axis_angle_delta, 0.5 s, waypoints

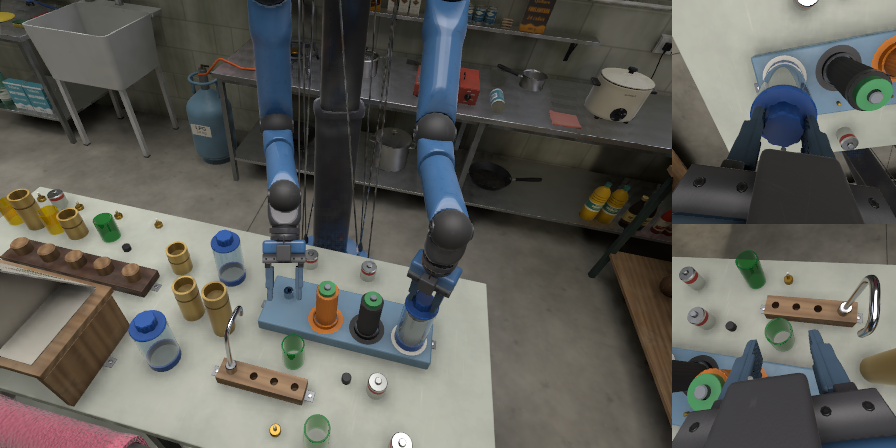R 591 -208 193, 71 -4 -70, -5 -100 0, 54. L 645 100 216, 0 0 -100, -65 -76 0, 43. Base. Camera 1099 -192 925, -70 12 -70, 12 99 6

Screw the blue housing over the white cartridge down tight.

right position: 0.0 0.0 0.0
left position: 0.0 0.1 0.0; rotation: 0.00 0.00 -1.00 59.3; gripper: 3.3
base: 0.0 0.0 0.0
